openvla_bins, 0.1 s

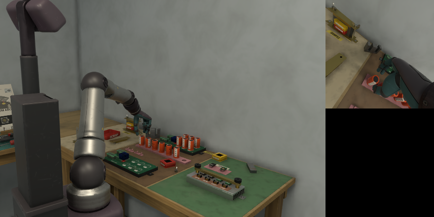R -115 127 1660, -2 97 22, 69 -15 71, 41, tips 15 19 124, 24 75 125, 7 75 125, -10 40 66, -22 39 59. Base. Camera 574, 2 -98 -22

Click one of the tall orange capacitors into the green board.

128 134 130 128 128 128 93 128 131 128 128 124 128 128 124 128 128 128 128 128 128 128 128 128 128
